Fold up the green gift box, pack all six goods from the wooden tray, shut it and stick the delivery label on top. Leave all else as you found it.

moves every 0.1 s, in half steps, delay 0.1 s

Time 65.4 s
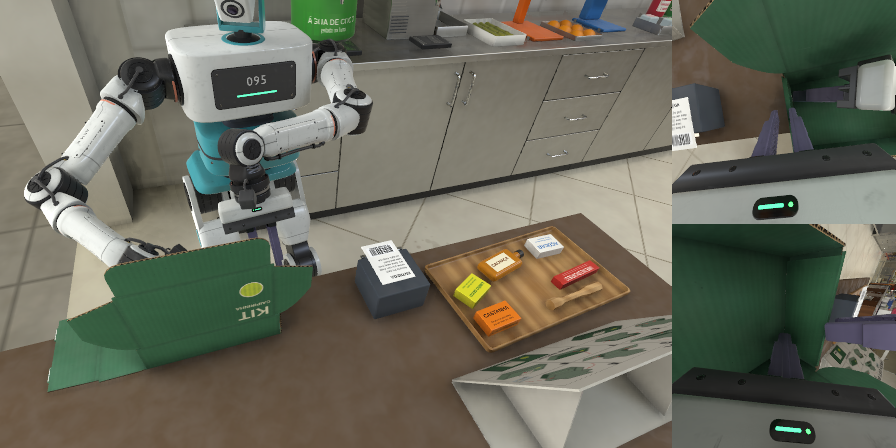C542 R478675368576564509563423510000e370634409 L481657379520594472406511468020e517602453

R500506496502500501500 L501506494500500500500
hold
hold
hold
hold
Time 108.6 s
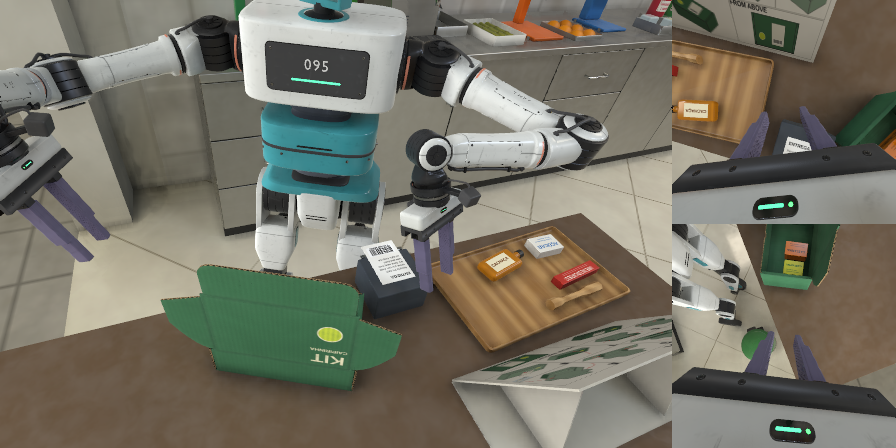C542 R411624364536593499485505401037e377586435 L572651379526594479437500422058e623589417

L633504529501456498500
L636502540501456498500
L637502555500456500500
L635502567500456500500
L628502582501456498500
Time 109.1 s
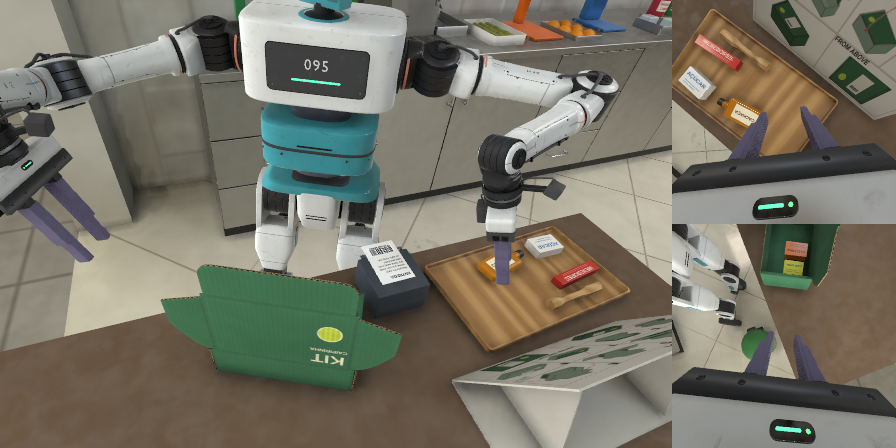C542 R411624364536593499485505401037e377586435 L606652391532594491471500404061e637578450

L619502593501454498500e502456627
L608502600501454498500e492462625
L598502601500456500500
L593502598501456498500
L584506591501458498500
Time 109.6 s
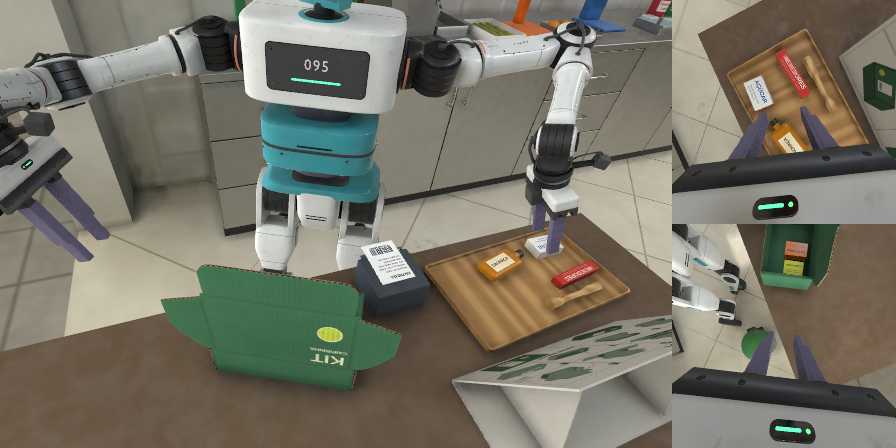C542 R411623364536593499485505401037e377586435 L639653420533594507519500402061e634566483

L565520563501468498500
L543534537501480498500e495502516
L525526517500490500500
L510510506500496500500
hold
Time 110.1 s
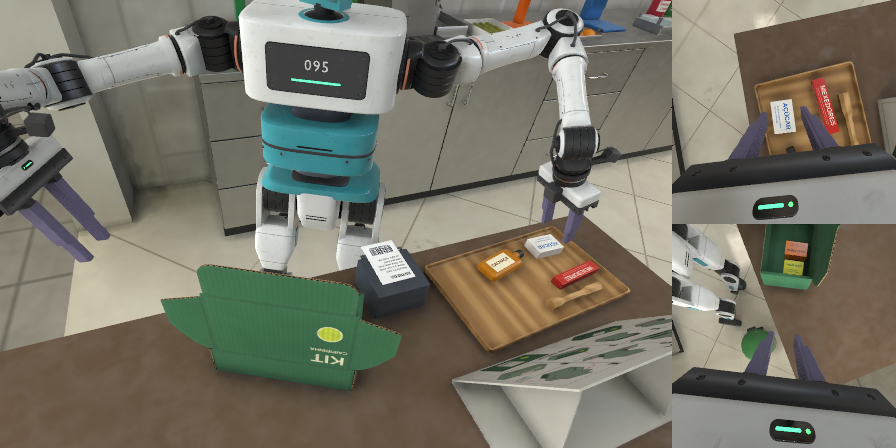C542 R411624364536593499484505401037e377587435 L647658428532594511532500405061e631564489

hold
hold
hold
L497536501
L497570501
L500572500500502500500
